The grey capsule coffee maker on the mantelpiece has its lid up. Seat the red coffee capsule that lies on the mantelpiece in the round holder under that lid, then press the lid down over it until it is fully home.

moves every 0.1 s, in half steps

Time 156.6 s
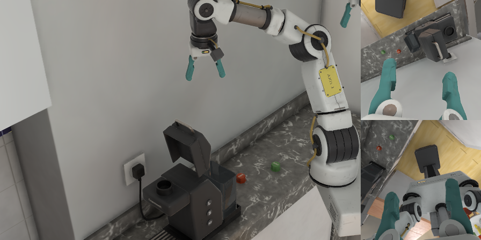C534 R616690647500600500600500509072e675678613 L504696594500600500400500491072e574680605

R504498498 L504498498500500500480
L508506501500504500500
L513518507498510500500
L519534519494520500500
L528552530490530501500
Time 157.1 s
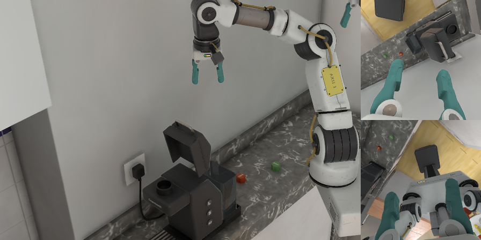C534 R616689646500600500600500509072e675678613 L506702597500600498400500501052e577681607

L533566538490536501500
L535572540488540501500
L535570540488540501500e557526540
L535570540490540503500e555532542
L533570540490540505500
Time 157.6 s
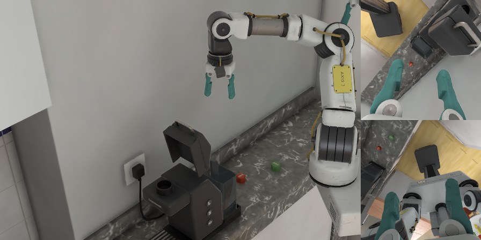C534 R616689647500600500600500509072e675678613 L514721607496599489406500535052e592686617

L533572538490540505500
L535570538490540505500
L535570540490540505500
L533570542490540507500
L533572542490540507500e554520498
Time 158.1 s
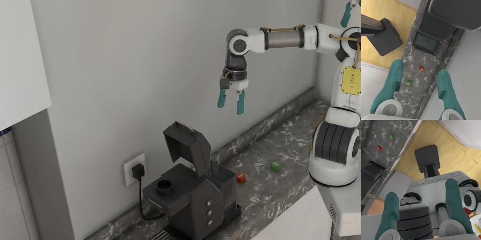C534 R616689647500600500600500509072e675678613 L522739618486597483424500565052e607693621

L533572540493540509500
L531572540495540508500
L531572542495540508500
L531570542495540508500
L531570542495540510500
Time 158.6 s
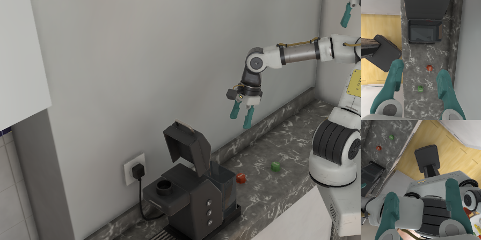C534 R616689647500600500600500509072e675678613 L530758629473595485451500587052e619698619

L531570542495540510500e535512487
L533572542497540510500e529508486
L533572542497540510500e525508488
L529572542499540512500
L525574540499540512500
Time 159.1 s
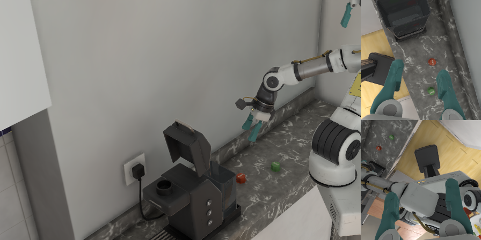C534 R616689647500600500600500509072e675678613 L537777640459591493484500599052e626701617

L521574539501540510500
L517576535501540510500
L510580533503540510500
L504582528503540510500e434474525
L502576524503538510500e398456525
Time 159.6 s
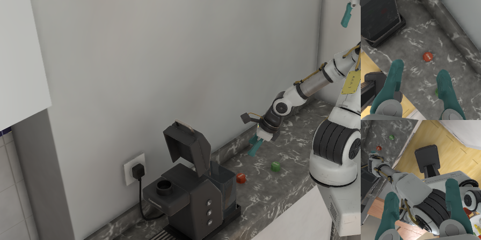C534 R616689647500600500600500509072e675678613 L540798649451587509519501598052e621701621

L499564516503532508500e357446518
L495554512502526506500e334452510
L491550517504526506500e342480507
L487554519507530508500e373514517
L489556517506530506500
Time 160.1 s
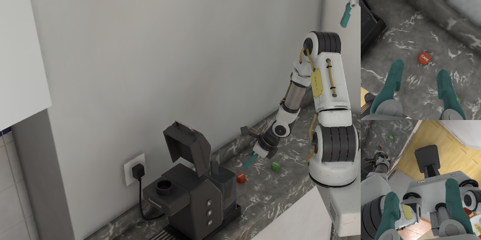C534 R616689646500600500600500509072e675678613 L538814653449583523543502590052e587695626

L493544513506522504500
L496528506504514502500
hold
hold
hold
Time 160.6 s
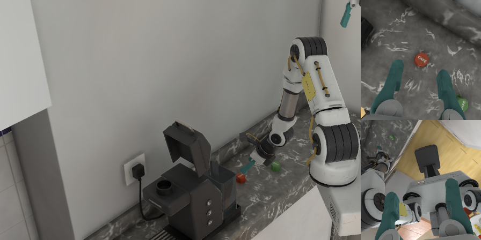C534 R616689647500600500600500509072e675678613 L537819654450582529550501586052e578700629

hold
hold
L502496498
hold
hold
hold
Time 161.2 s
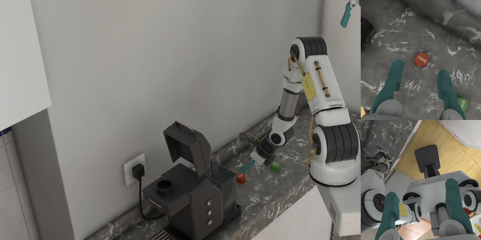C534 R616689647500600500600500509072e675678613 L537819654450582529550501586052e578700629

L492512505502500500500
L483526513502502498500
L475538520
L473542520
L479542516
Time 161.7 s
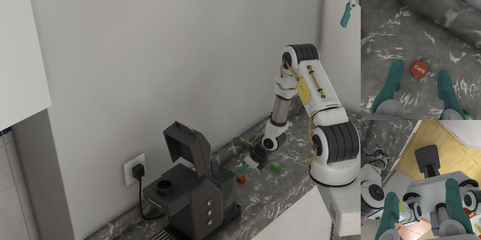C534 R616689647500600500600500509072e675678613 L532827658451582529551500586052e573707632

L489536511
L496528504
L500520500
hold
hold
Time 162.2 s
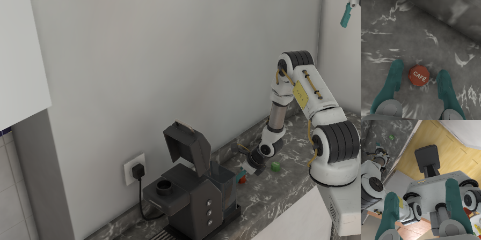C534 R616689647500600500600500509072e675678613 L531833660451582530551499586052e571714635

L500498498
hold
L502498498
L502498498500502500475
hold
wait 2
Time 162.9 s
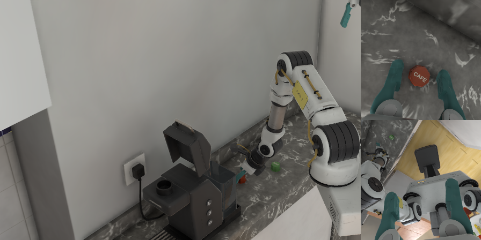C534 R616689647500600500600500509072e675678613 L530833660451582530552500585052e570714635

hold
hold
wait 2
L502496498500500500497
hold
hold
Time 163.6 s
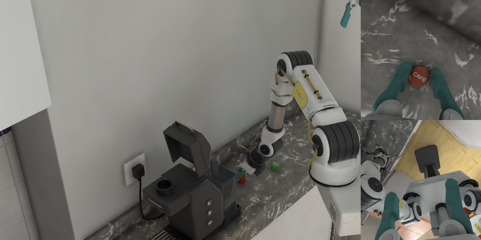C534 R616689647500600500600500509072e675678613 L530833660452582530552500585029e570714634

hold
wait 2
L502478498
L502452498
L501422492
L501400484498500498500
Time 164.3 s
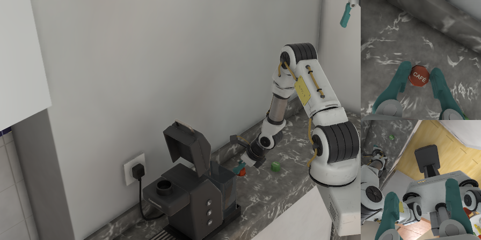C534 R616690647500600500600500509072e675678613 L530822659452582530552499585029e572706631

L498390470498500496500
L495392456495500492500
L492396444493500490500e516412411
L490402439491502491500
L490408439493502490500
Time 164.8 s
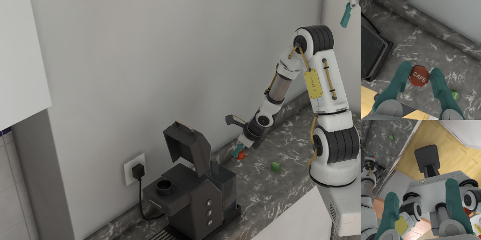C534 R616689646500600500600500509072e675678613 L528796647457587526553500585029e577683611

L492412440493500490500
L494418446493500490500
L497422452495502490500
L495426452495500490500
L495432452493500492500
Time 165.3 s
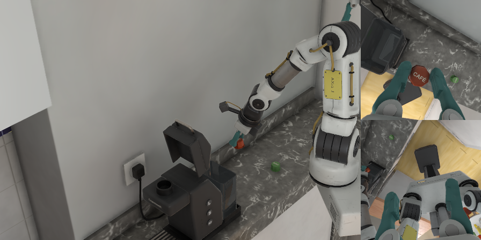C534 R616690647500600500600500509072e675678613 L526776634466591523553499585029e590674594

L495436452491500493500e550494468
L495432452493500492500e566504491
L492418446493500492500e579516516
L492406440493502492500e579526532
L489402433493502490500e561530546
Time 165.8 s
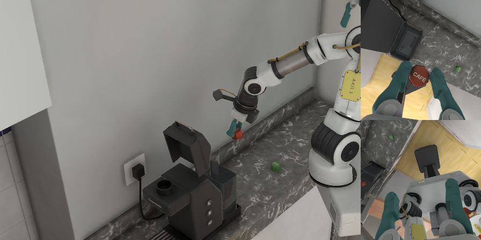C534 R616690647500600500600500509072e675678613 L524757621472594518554500584029e606676592

L485406427493504490500e532528550
L478414419493504490500e502522550
L474422414491506491500e477514548
L467432408493508490500e455504539
L463442402493510490500e436498529
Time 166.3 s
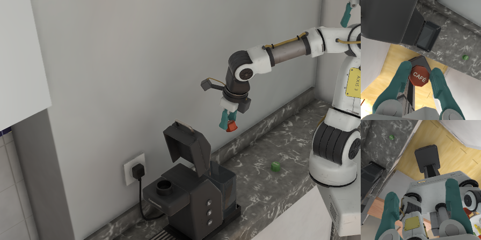C534 R616689647500600500600500509072e675678613 L517738601481597515558499581029e606680603

L457460399494512494500e423492514
L450474395496514496500e414488498
L446492398498516498500e410484478
L441508400500516502500e412480454
L432528413505514508500e416484444
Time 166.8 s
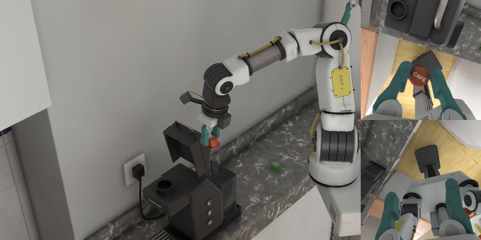C534 R616689647500600500600500509072e675678613 L503736576485598515568499573029e585676600

L427546429511510515500e421488436
L427562457518508523500e432496441
L427576483524504528500e431508463
L430584505526502530500e428520481
L435588517526500530500
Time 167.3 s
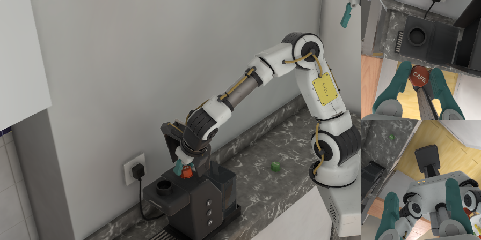C534 R616689646500600500600500509072e675678613 L484754571469589534572499569029e565677589

L442580526520498525500
L448566530513498517500
L460546529507498510500
L476526522
L491512513
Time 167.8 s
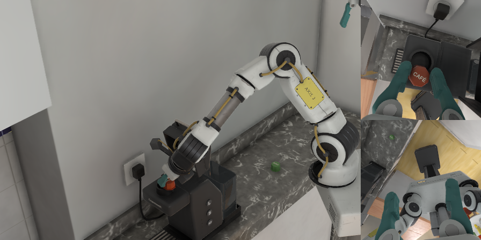C534 R616689647500600500600500509072e675678613 L473767577460582541572500570029e553684591

hold
hold
hold
hold
L500498502
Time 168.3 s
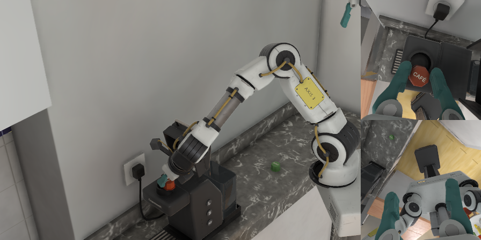C534 R616689646500600500600500509072e675678613 L473767577460582541572500570029e552685591

L498496504
L497496508
L495496508
L495498508
L492498507
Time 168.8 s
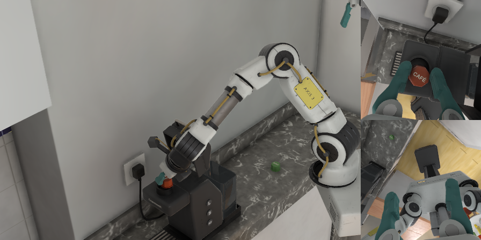C534 R616689646500600500600500509072e675678613 L472767580460582541572500570029e552685592

L492498507
L494498506
L496500506
L498504504
L498506502
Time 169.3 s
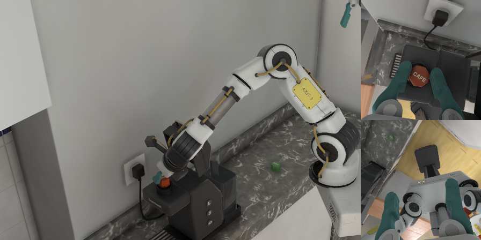C534 R616689646500600500600500509072e675678613 L470768581460582541572500570029e551686593

L500508500
L502510498
L504510498
L504510498
L504510498
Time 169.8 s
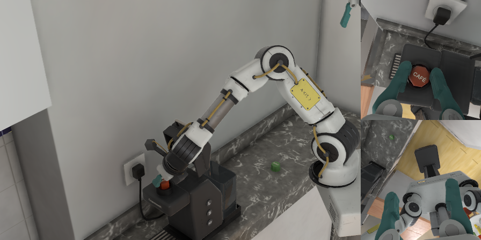C534 R616689646500600500600500509072e675678613 L469771582460582541572500570029e549688593

L504510498
L504508498
L502508500
L502498498
hold
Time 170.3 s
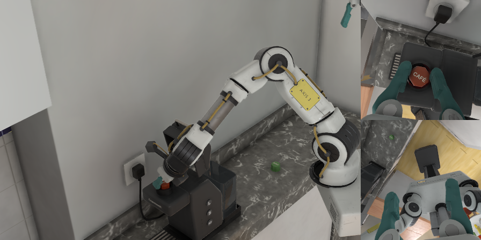C534 R616689646500600500600500509072e675678613 L470772581460582541572500570029e548688593

L502498500
hold
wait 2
L504498500500500500514
hold
L502498498
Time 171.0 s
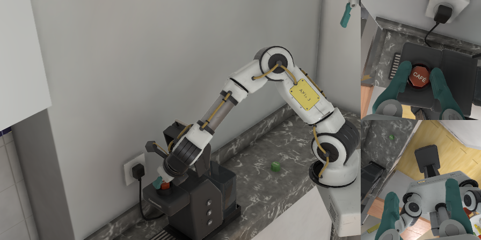C534 R616689646500600500600500509072e675678613 L470772582460582541572500570029e549688594

hold
hold
hold
hold
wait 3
L506498500
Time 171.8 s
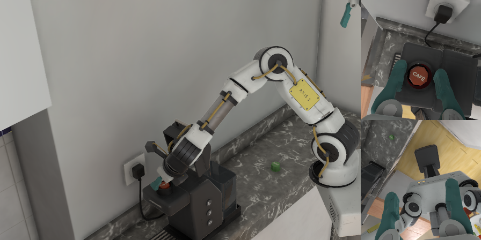C534 R616689646500600500600500509072e675678613 L469772581460582541572500570043e548688594

hold
hold
hold
L513470489
L526442478
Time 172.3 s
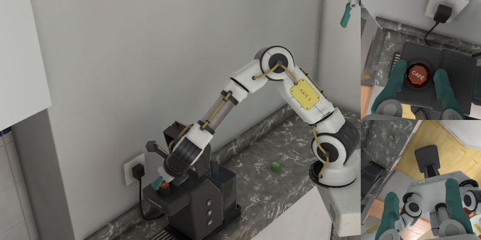C534 R616689647500600500600500509072e675678613 L470771581460582541571500570043e550687593

L551428462
L573430453
L582434446
L580442448
L565458457
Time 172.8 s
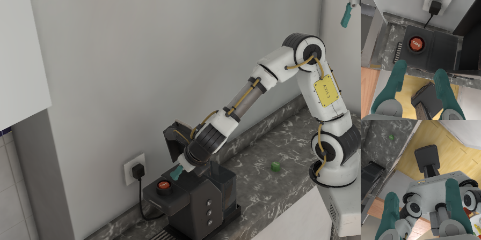C534 R616689646500600500600500509072e675678613 L486754570459582541571500570043e568675583

L544472471
L523486484
L510494495
L504498500
hold
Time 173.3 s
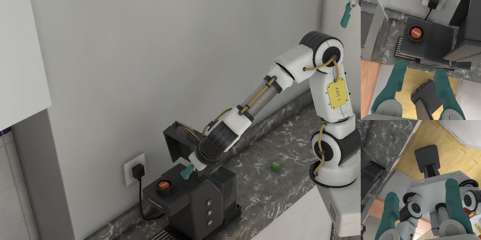C534 R616689646500600500600500509072e675678613 L492751566460582541571500570043e575673578

hold
L519492519498500496460
L535490544493500492460e574492418
L551482569489502489460e590498407
L560472578485502487500e580504446
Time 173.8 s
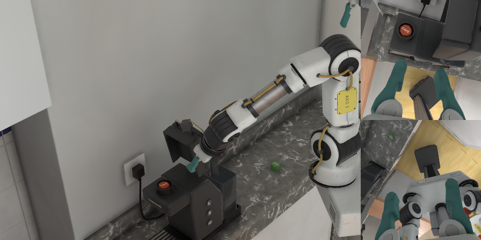C534 R616689646500600500600500509072e675678613 L497750574464585538572499570040e587672565

L562472580485500487460e560502502
L556478578487500487500e545498541
L542484583487500485500e524496554
L519486593489500485500e496496552
L488488581493500488500e465496543
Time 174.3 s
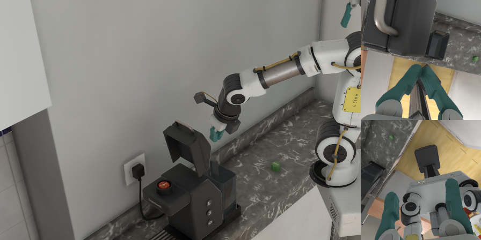C534 R616689647500600500600500509072e675678613 L509744594473593526571501570000e597672571

L454490553497500492500e438496531
L437492519e431498517
L437488487e438502506
L443488464
L450490451
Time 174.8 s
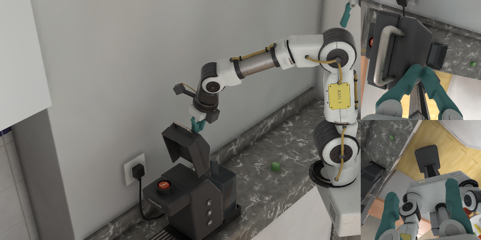C534 R616689647500600500600500509072e675679613 L495741599476594524571500570000e583671575

L452498447
L452506447
L452514449
L452520449
L456526451e450514496
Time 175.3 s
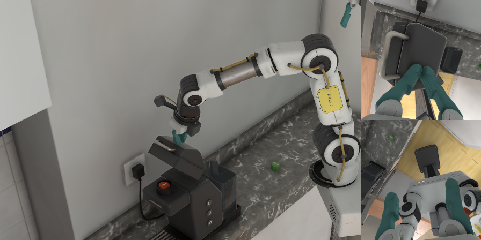C534 R616689646500600500600500509072e675679613 L484742588477594525571500570000e571674573

L459532455
L463536459
L465542460
L469544466
L474544472e460520501
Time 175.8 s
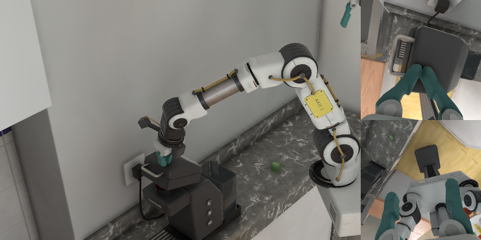C534 R616689646500600500600500509072e675678613 L472753576477594525572499570000e558679571

L482536477e468518506
L489528485e476514508
L495522490e482510503
L497518492e484508503
L497520492e484510503
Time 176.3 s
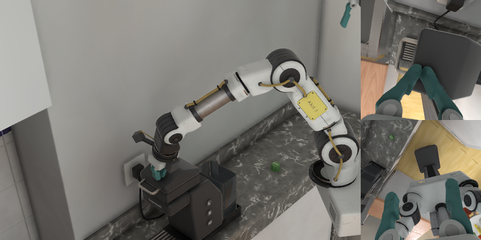C534 R616689646500600500600500509072e675678613 L468761573476594525571500570000e552682572

L495520492e484512505
L495522492e484512505
L495526492e482512505
L493530492e484510503
Le488508503
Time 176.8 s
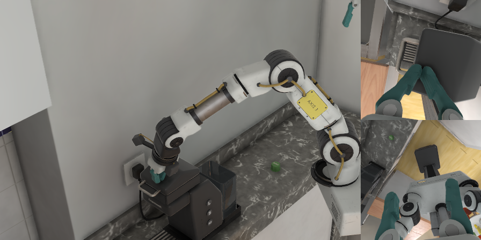C534 R618690647500600500600500509072e675678613 L468762572475594525571500570000e550683574

hold
hold
hold
L504494496498500498540
L514460495498500498540
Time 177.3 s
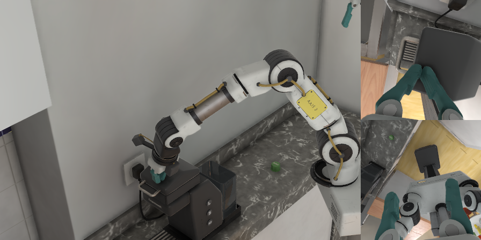C534 R617690647500600500600500509072e675678613 L468762572476594525571499570000e550683574

L529430482498500500540
L546418465500500502540
L553424456500502502540
L547438458500500500540
L532458468500500498529
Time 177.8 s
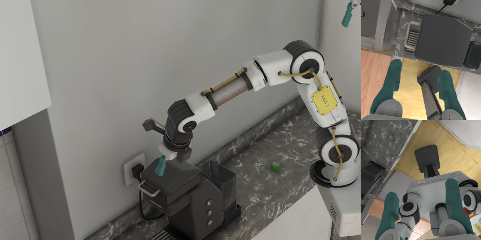C534 R617689646500600500600500509072e676678613 L478744563475594525571500570068e562677573

R496500498 L516474477
L505488488
hold
hold
hold
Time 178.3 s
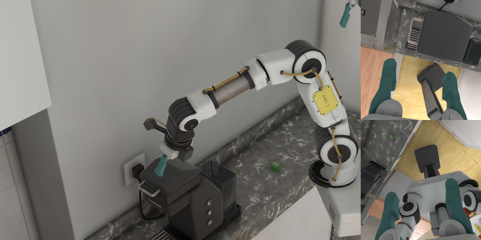C534 R616689646500600500600500509072e675678613 L478742561476594525571499570071e564676572

hold
hold
hold
L500500500
hold
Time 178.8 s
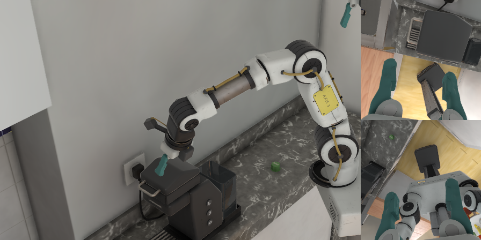C534 R616689646500600500600500509072e675678613 L478742561476594525571499570071e564676572

hold
hold
hold
hold
L502498500
hold
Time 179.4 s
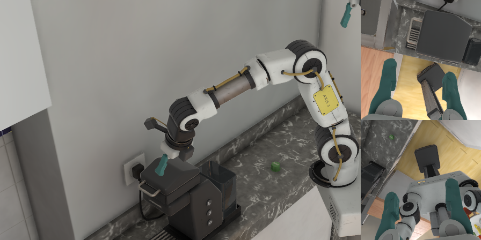C534 R616689646500600500600500509072e675678613 L478742561476594525571500570071e564676572

hold
hold
hold
hold
hold
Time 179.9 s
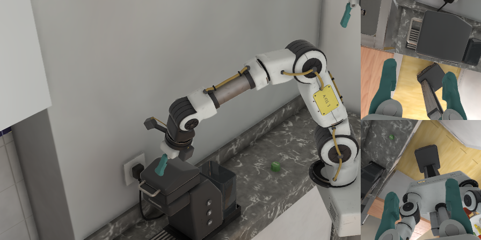C534 R616689646500600500600500509072e675678613 L478742561476594525571499570071e564676572

done
